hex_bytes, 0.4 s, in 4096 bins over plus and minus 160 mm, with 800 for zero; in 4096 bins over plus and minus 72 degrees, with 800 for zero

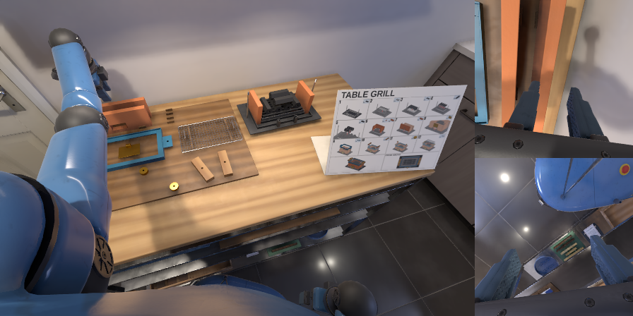R 242 749 17, 0 100 0, -97 0 23, 94. L -507 510 682, -7 96 26, -25 -26 93, 38. Base. Camera 1529, 0 81 59, 100 0 0

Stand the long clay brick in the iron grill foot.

80080080080080080000081E7D28ED8008008009747FC804801
